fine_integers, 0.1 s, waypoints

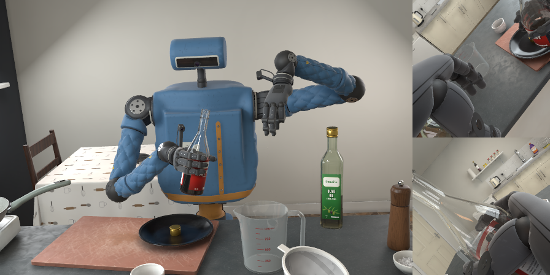R 540 33 1103, 42 90 -9, 90 -40 18, 42, tips 17 11 122, 26 74 124, 6 64 123, -15 68 120. L 441 239 1168, 1 -1 -100, -94 34 -1, 62, tips 16 -7 124, 27 -86 125, 6 -86 125, -13 -40 67. Camera 1842 123 1484, -97 -6 -23, -5 100 -6
54015,3278,110288,-15421,-11907,-15787,4165,1701,1118,12236,2605,7433,12378,560,6434,12350,-1451,6838,12032,44084,23910,116808,-18081,25646,-182,6230,1637,-698,12370,2709,-8563,12498,560,-8592,12482,-1309,-4002,6663

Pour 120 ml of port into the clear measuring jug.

57301,3097,110556,-16553,-13294,-15743,2701,1807,3614,11986,2698,6137,12235,560,6134,12250,-1547,6397,11922,43874,24218,116919,-18099,25678,-54,6231,1650,-703,12372,2726,-8557,12496,560,-8607,12484,-1327,-4020,6569
